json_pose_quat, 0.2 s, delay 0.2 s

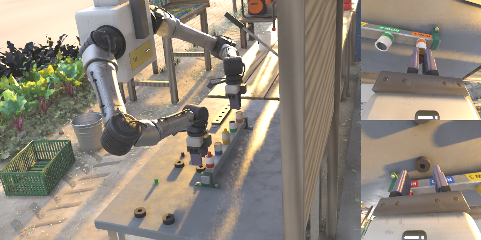R 362 -208 55, 0 0 -100, 5 100 0, 52. L 426 119 130, 0 0 -100, 5 100 0, 12. Camera 855 -1531 837, -35 85 -40, 94 33 -12
{"right": {"position": [0.362, -0.208, 0.055], "rotation": [0.000, -0.025, -1.000, 0.000], "gripper": 0.052}, "left": {"position": [0.426, 0.119, 0.130], "rotation": [0.001, -0.027, -1.000, -0.002], "gripper": 0.012}}

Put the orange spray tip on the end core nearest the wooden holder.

{"right": {"position": [0.362, -0.208, 0.052], "rotation": [0.001, -0.025, -1.000, 0.000]}, "left": {"position": [0.427, 0.122, 0.128], "gripper": 0.009}}
